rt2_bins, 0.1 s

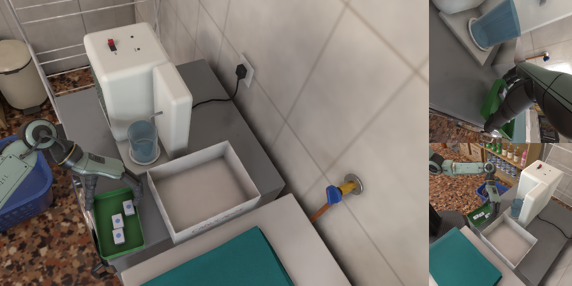R 579 -220 55, -42 -31 -85, 59 -81 0, 108, tips 20 -9 149, 27 118 150, 5 117 150, -16 112 145. Camera 301 -485 917, 54 6 -84, 31 -94 13

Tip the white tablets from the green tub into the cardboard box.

0 128 128 134 128 128 128 49 128 128 128 128 128 128 128 128 128 128 128 128
